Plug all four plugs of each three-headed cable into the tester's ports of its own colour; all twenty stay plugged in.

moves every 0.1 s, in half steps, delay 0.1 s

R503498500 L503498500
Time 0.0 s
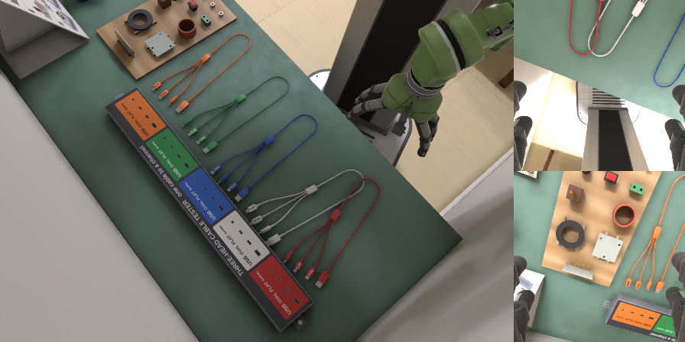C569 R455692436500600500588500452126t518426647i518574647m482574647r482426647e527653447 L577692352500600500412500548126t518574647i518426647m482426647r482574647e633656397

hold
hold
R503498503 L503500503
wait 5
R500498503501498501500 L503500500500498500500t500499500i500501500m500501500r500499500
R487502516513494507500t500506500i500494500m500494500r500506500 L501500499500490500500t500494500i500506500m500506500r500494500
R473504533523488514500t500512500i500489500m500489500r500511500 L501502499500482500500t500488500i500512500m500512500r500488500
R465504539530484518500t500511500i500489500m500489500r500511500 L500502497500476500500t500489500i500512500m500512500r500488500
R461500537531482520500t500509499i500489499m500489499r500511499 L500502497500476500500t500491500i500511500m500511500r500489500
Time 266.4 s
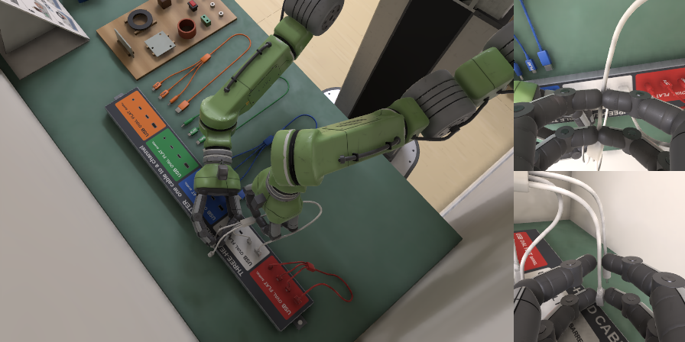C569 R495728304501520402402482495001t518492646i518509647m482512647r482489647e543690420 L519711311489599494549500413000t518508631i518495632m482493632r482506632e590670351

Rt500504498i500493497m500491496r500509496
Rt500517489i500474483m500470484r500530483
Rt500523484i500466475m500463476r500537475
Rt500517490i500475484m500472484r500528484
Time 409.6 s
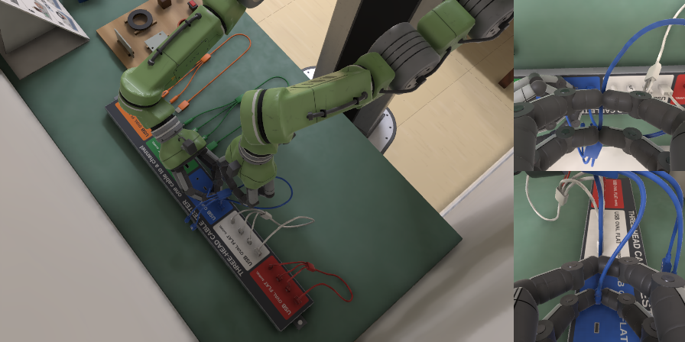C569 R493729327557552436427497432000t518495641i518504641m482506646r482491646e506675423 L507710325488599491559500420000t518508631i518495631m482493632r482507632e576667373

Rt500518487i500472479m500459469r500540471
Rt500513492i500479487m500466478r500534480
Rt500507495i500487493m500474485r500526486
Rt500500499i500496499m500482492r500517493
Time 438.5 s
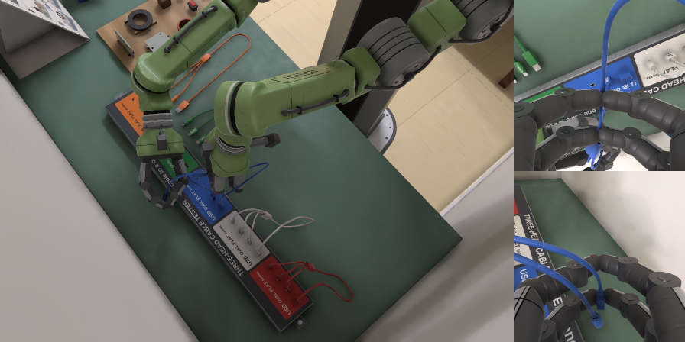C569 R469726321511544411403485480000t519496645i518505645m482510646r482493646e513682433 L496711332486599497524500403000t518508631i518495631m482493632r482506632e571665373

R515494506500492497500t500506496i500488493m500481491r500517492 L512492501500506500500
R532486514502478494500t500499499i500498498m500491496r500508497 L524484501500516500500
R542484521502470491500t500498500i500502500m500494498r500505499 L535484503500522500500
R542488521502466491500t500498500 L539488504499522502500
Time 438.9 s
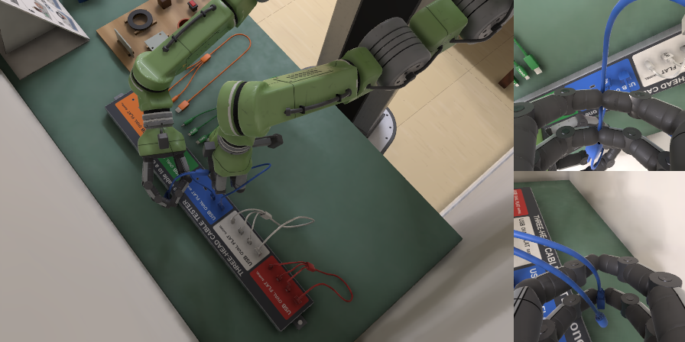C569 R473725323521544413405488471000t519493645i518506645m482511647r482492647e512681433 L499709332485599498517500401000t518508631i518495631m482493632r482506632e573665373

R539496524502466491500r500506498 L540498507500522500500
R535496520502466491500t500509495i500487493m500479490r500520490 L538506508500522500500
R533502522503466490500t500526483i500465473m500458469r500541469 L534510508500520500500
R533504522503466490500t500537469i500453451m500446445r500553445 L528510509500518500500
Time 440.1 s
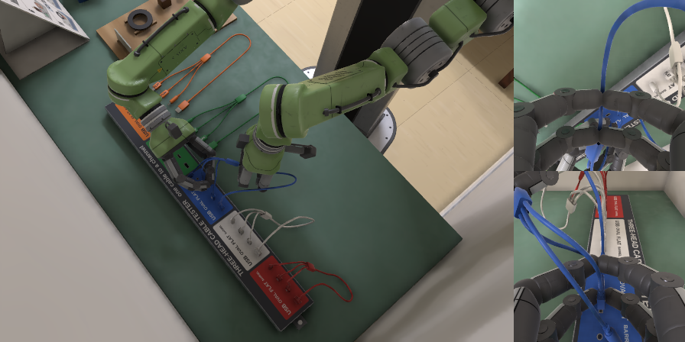C569 R489726333562541433427500432000t518495643i518504643m482510647r482493646e502675425 L512712335485599501490500400000t518508631i518495631m482493632r482506632e583669377

Rt500536470i500453453m500446444
Rm500446445r500552446
hold
Rt500536471
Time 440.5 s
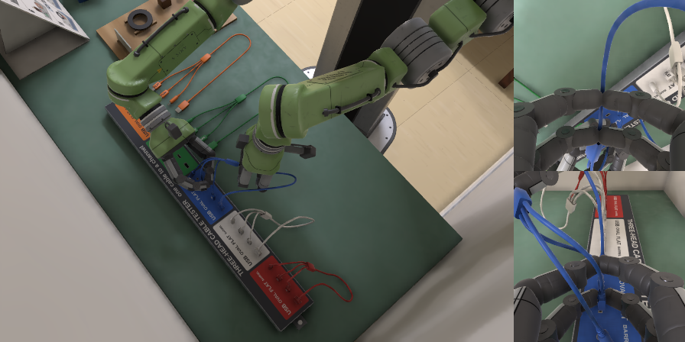C569 R489726333562541433427500432000t518496642i518505642m482510646r482494645e502675425 L512712335485599501491500400000t518508631i518495631m482493632r482506632e583669377

Rt500533474i500455458m500448451r500550452
Rt500528480i500460467m500452460r500546461
Rt500522485i500466475m500457469r500540470
Rt500517490i500473483m500464477r500534478
Rt500518489i500472482m500463476r500535477
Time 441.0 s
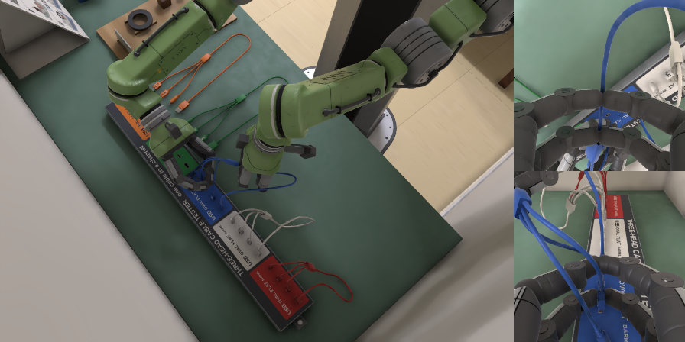C569 R489726333562541433427500432000t518495643i518505643m482510647r482493646e502675425 L512712335485599501491500400000t518508631i518495631m482493632r482506632e583669377

Rt500532475i500456459m500448452r500549453
Rt500536469i500453451m500446443r500552444
Rt500536470m500446444r500552445
Ri500453452
Ri500452452 L503500492500512500500
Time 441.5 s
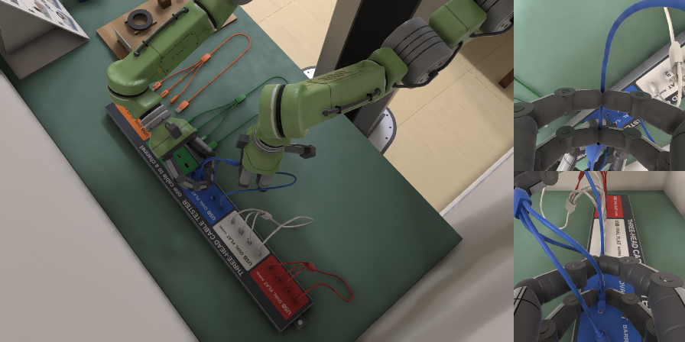C569 R489726333562541433427500432000t518496643i518505643m482510646r482494645e502675425 L512712335485599501491500400000t518508631i518495631m482493632r482506632e583669377

Rt500536470 L503500480500526500500
L503500472500536500500
Rt500533473i500455457m500448450r500550451 L501498471500538500500
Rt501528479i500460466m500452460r500546461 L501498471500538500500
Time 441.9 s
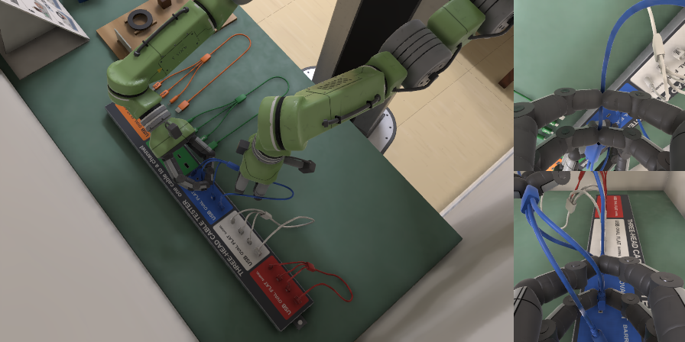C569 R489726333562541433427500432000t518496643i518505643m482510646r482494645e502675425 L512712330486599505469500405000t518508631i518495631m482493632r482506632e581666373

Rt501523484i500466474m500457468r500540469 L501498471499538502500
R503498502t500520488i500469480m500461474r500536475 L500500480499528502500e489482482
Rt500533473i500455456m500448449r500550450 L502498491
Rt500536470i500452451m500446444r500552445
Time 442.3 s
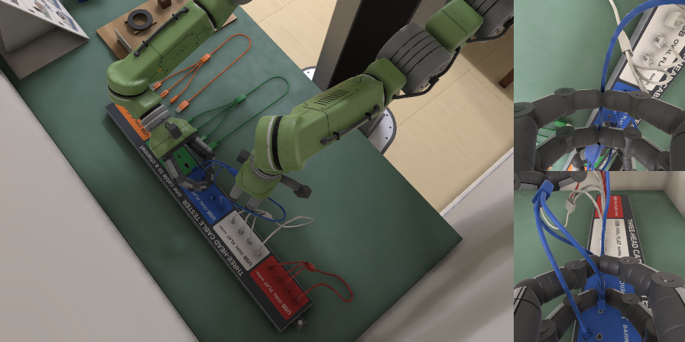C569 R489726333562541433427500432000t518496643i518505643m482510646r482493645e502675425 L511712326487599508451500413000t518508631i518495631m482493632r482506631e579663370

hold
hold
hold
Rt500536470
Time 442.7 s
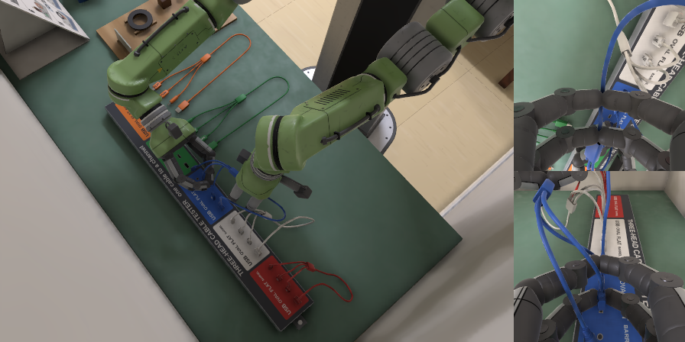C569 R489726333562541433427500432000t519496643i518505643m482510646r482494645e502675425 L512712326487599507451500413000t518508631i518495631m482493632r482506631e579663370

Rt500537470i500451452
hold
R504504501497504500500i500451451
R507512500493512500500
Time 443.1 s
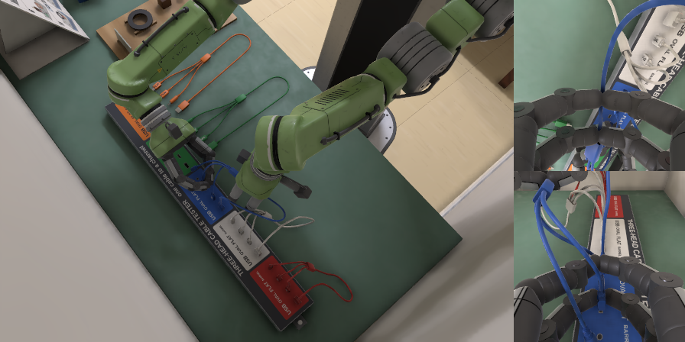C569 R489727332562540432426499432000t519497643i518505643m482510646r482494645e503675426 L512712326487599507451500413000t518508631i518495631m482493632r482506631e579663370

R507512500493512500500 L502500501500502500500
R506506502
L502498501
hold
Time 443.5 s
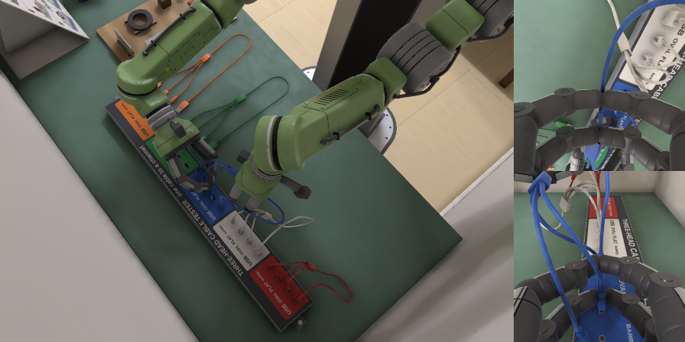C569 R490728332558538428423497437000t519497643i518505643m482510646r482494645e505678428 L512713326487599507451500413000t518508631i518495631m482493632r482506631e579663370

hold
hold
hold
R502498501
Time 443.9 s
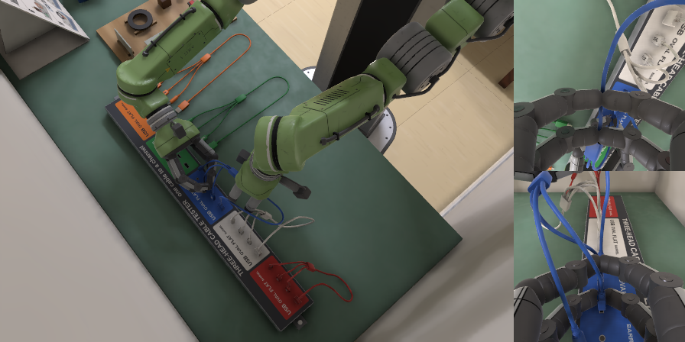C569 R489728332558538428423497437000t519497643i518505643m482510646r482494645e505678428 L512713326487599507451500413000t518508631i518495631m482493632r482506631e579663370

R503500500
hold
R502502501
R502502501r500552446
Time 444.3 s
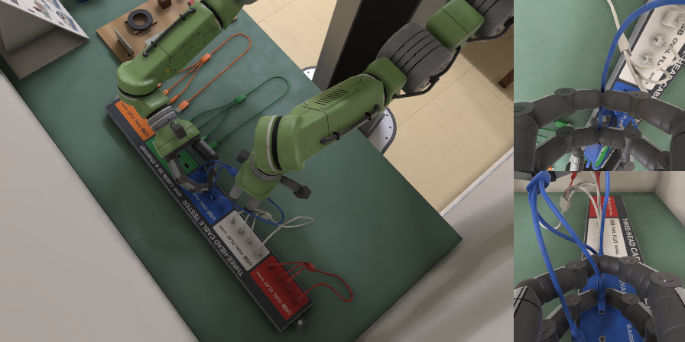C569 R490729332558538428423497436000t519497643i518505643m482510646r482494645e505678428 L512712326487599507451500413000t518508631i518495631m482493632r482506632e579663370

R502504501
R502504501m500446445
R503504502
hold
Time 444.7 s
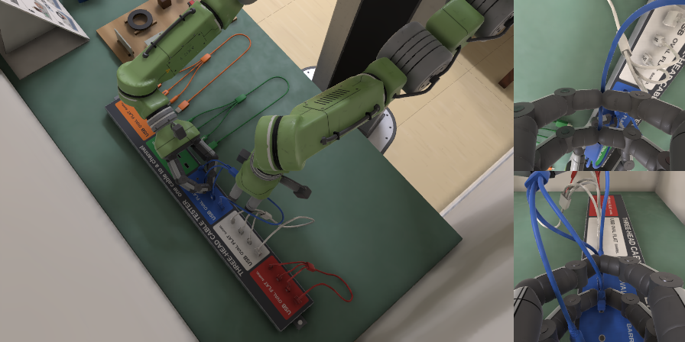C569 R490729332558538428423497436000t519497643i518505643m482509646r482494645e505678428 L512712326487599507451500413000t518508631i518495631m482493632r482506632e579663370

Rt499536470i500452451
Rt499532475i500456459m500449453r500549454
Rt500527481i500461468m500454463r500544464
Rt500521485i500467476m500459471r500539472
R502498501t500515490i500475484m500466479r500532480
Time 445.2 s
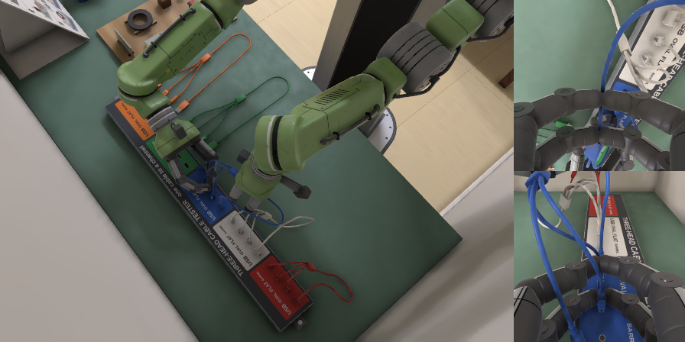C569 R490729332558538428423497437000t518496643i518505643m482510646r482493645e505678428 L512712326487599507451500413000t518508631i518495631m482493632r482506632e579663370

R502492501t500509494i500483490m500474486r500524487
Rt500503498i500493497m500483493r500515493
R500494503t500496501i500504502m500493498r500506498 Lt500487491i500519486m500520486r500481486
R500498503t500496501i500505502m500494498r500505498 Lt500491494i500513491m500514491r500487491
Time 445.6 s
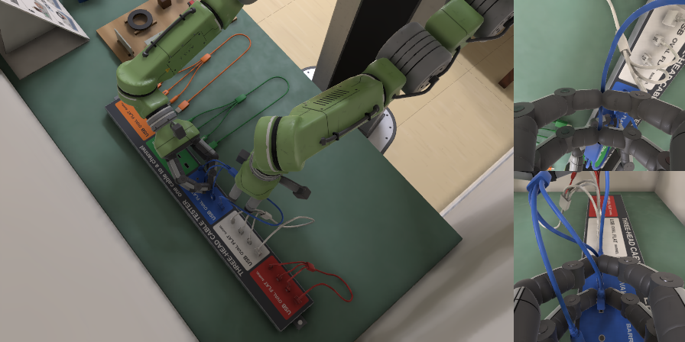C569 R489729332558538428423498437000t518493644i518505644m482510647r482492647e505678428 L511713326487599507451500413000t518508631i518495631m482493632r482506632e579663370

R502500501 Lt500493496i500511493m500512493r500489493
R502502501t500507497i500491495m500482491r500517492
R503504502t500525485i500466476m500460472r500540472
R503506502t500537471i500453454m500447448r500553448 Lt500492495m500512492
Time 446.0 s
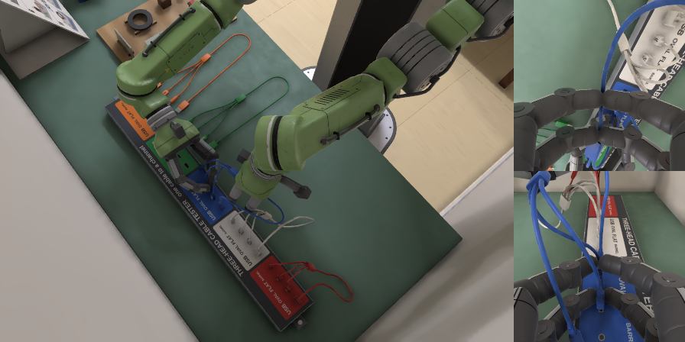C569 R489729332558538428423497436000t518494643i518505643m482510647r482492646e505678428 L512712326487599507451500413000t518508631i518495632m482493632r482507632e579663370

R503506502t500534472m500447447r500552447 Li500512492r500488492
Rt500528478i500461465m500451457r500548457 Lm500513492
Rt500522484i500467474m500457467r500542467 Lt500491494m500513491r500487491
Rt500516489i500474481m500463475r500536475 Li500513491m500514491
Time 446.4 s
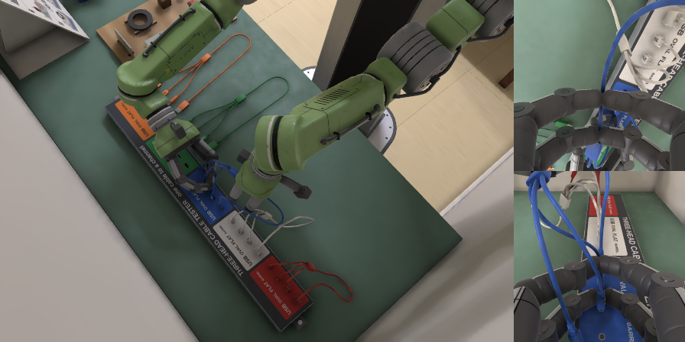C569 R489729332558538428423497436000t518496642i518505643m482509646r482493646e505678428 L512712326487599507451500413000t518508631i518495632m482493632r482507632e579663370

Rt500509493i500482489m500470483r500529483
Rt500503497i500491495m500479490r500520490 Li500514491r500486491
Rt500497500i500501501m500488495r500511495 Lt500490494i500514490m500515490r500486490
Rt500494502i500507504m500494498r500505498
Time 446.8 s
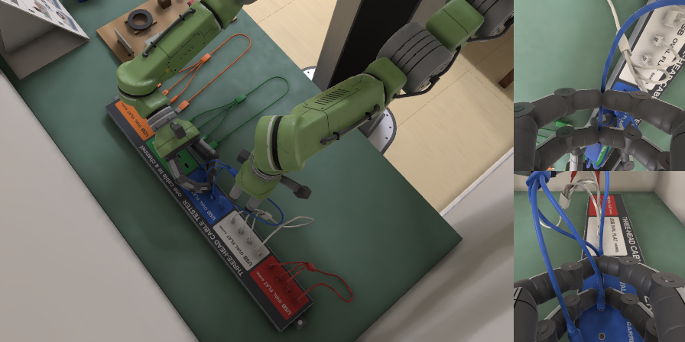C569 R489729332558538428423497437000t518493642i518505642m482510647r482492647e505678428 L512712326487599507451500413000t518508631i518495632m482493632r482507632e579663370

hold
Rt500500501i500501501m500491496r500509496 Li500515490r500485490
Rt500520490i500473482m500466479r500534479 Lt500490493m500516489
Rt500535476i500455459m500450456r500550456 Li500515489r500485489
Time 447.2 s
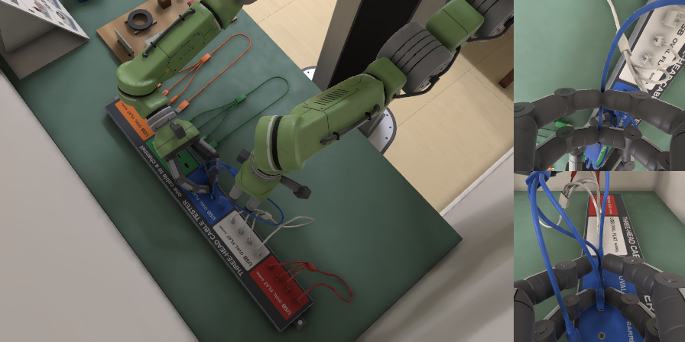C569 R489730332558538428423497437000t518493642i518505643m482510647r482492646e505678428 L512712326487599507451500413000t518508631i518495632m482493632r482507632e579663370

Rt500535471i500455452m500446445r500553444 Lr500484489
Rt501529477i500461463m500450454r500549454 Lt500489493i500516489
Rt501523483i500467472m500455464r500544464
R503506502t501516489i500473480m500461473r500538473 Lm500517488
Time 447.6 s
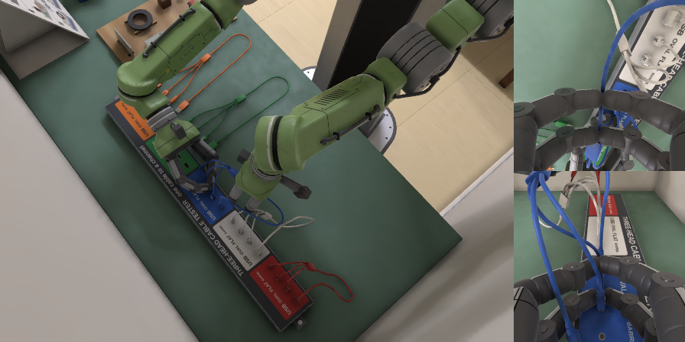C569 R489730332558538428423497436000t519496641i518505642m482509646r482493646e505678428 L512712326487599507451500413000t518508631i518495632m482493632r482506632e579663370

R503508502t500510493i500481488m500468481r500531481 Lt500489492i500517488r500483488
R503510502t500504497i500489494m500476488r500523488 Lm500518488
R503512502t500498501i500499500m500485494r500514494 Lt500488492i500517487m500518487
R505512504t500493503i500507504m500494498r500505498 Li500518487r500482487
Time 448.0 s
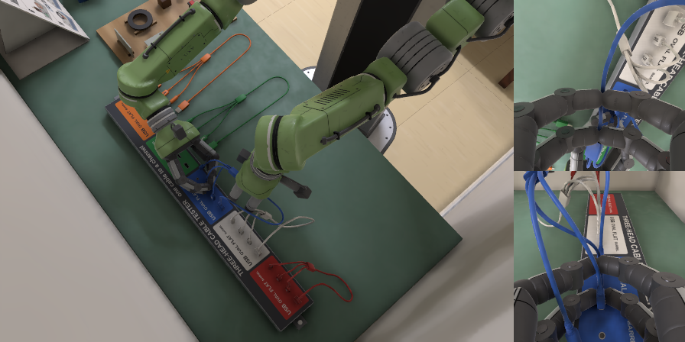C569 R489730332558538428423497437000t519493641i518505642m482510647r482492646e505678427 L512712326487599507451500413000t518508631i518495632m482493632r482506632e579663370

R505512504 Lm500519487
Rt500496502 Lt500488491m500519486
Rt500518491i500476485m500468481r500531482 Lt500487491i500519486r500481486
Rt500534477i500456461m500451458r500548459
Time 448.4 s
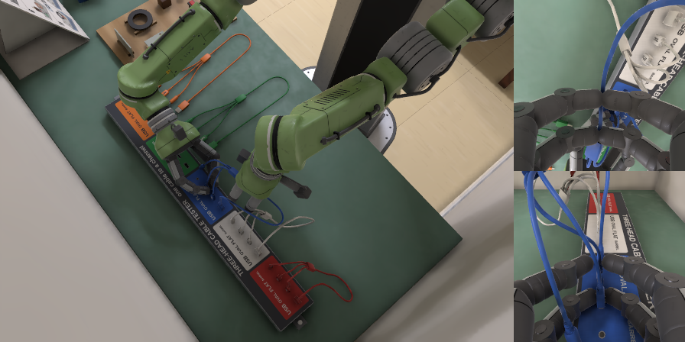C569 R489731332558537428423497437000t519491643i518507644m482510647r482491646e504678427 L512712326487599507451500413000t518508631i518495632m482493632r482506632e579663370

Rt500538469i500453449m500446443r500554443 Lm500520486
Rt500535472i500455454r500553444
Rt500535473
Ri500454454m500447445r500552445
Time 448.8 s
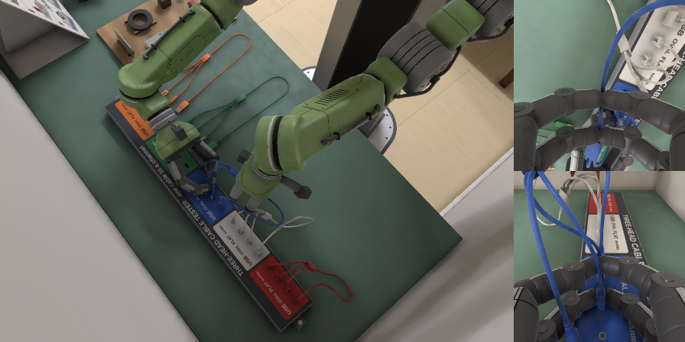C569 R490731332558537428423497437000t519497641i518505642m482509646r482493645e505678427 L512712326487599507451500413000t518508631i518495632m482493632r482506632e579663370

Rr500552446
Rt500534473i500452453
Rt500534473i500452452
Rt500535473
Ri500451451
hold
Rt499535472i500450451
R502506504
R502502504i500450450
R499498504
hold
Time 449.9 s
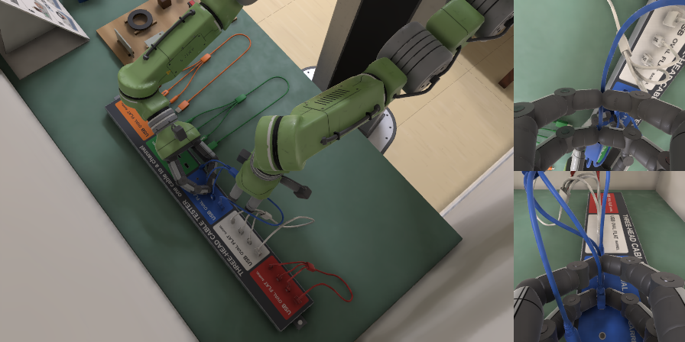C569 R490731332558538428423497437000t518498642i518507644m482509646r482493645e505678427 L512713326487599507451500413000t518508631i518495632m482493632r482506632e579663370

R499496504 Lt500489492i500517488m500518488r500483488
Lt500493496i500511493m500512493r500489493
R499498504500500500500
hold
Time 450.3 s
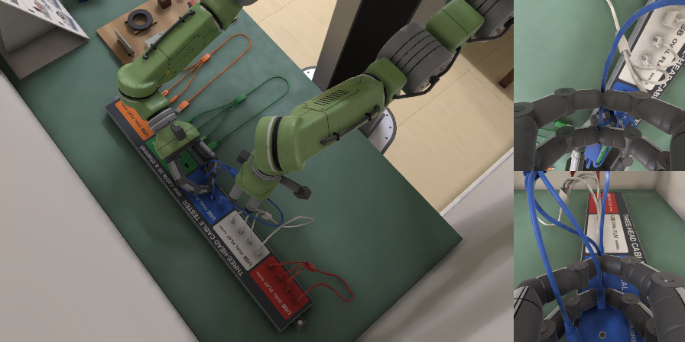C569 R489731332558538428423497436000t518498642i518507644m482509646r482493645e505678427 L512713326487599507451500413000t518508631i518495632m482493632r482507632e579663370

Lt500492495
Rt500520488i500460471m500457466r500542467 Li500512492m500513492r500488492
Rt500486503i500496497m500491493r500508493
Rt500465505i500524506m500511498r500489498 Lm500513491r500487491
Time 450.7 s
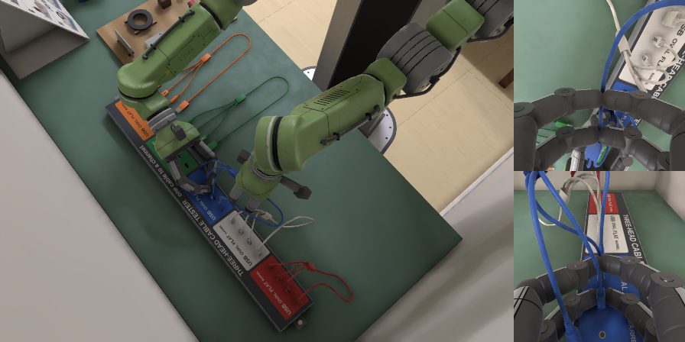C569 R489731332558537428423498436000t518495643i518505644m482510646r482493646e505678427 L512712326487599507451500413000t518508631i518495632m482493632r482507632e579663370

Rt500466504m500511498r500489498 Lt500491494i500513491m500514491
Rt500469501i500527506m500511497r500488497
Ri500523501m500517500r500482501 Li500514491r500486491
Ri500522499m500510502r500487503
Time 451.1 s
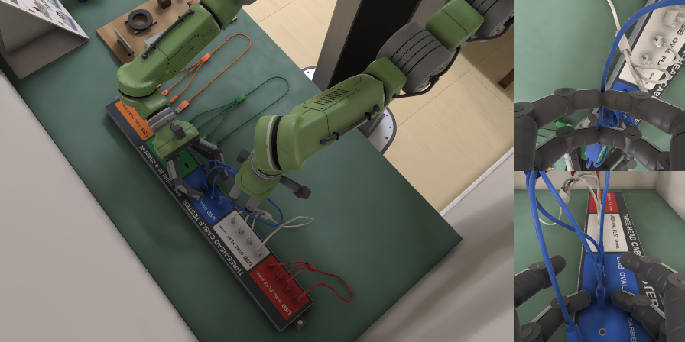C569 R489731333558538428423498436059t518457647i518532650m482522643r482480642e504678428 L511712326487599507451500413000t518508631i518495632m482493632r482507632e579663370

Ri500521498m500506503r500492504
Ri500518497
Rm500499501r500501501
Rm500499501
